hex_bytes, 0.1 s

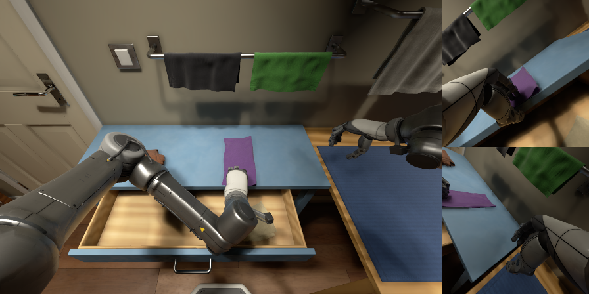R 403 460 416, -5 99 10, -47 -11 88, 47, tips 13 19 134, 25 82 136, 7 83 135, -11 83 131. L 63 585 358, 2 90 43, -3 43 -90, 32, tips 15 -26 134, 25 -74 136, 7 -75 136, -11 -73 132. Base. Head 0 47. Camera 1412, 0 73 68, 100 0 0

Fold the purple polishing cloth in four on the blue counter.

8008008008008008008C78008008008008008008008008008008008007FE80E7F98527FE7FDC4C80D7E07FF80081180480081380180080F800800800800800800
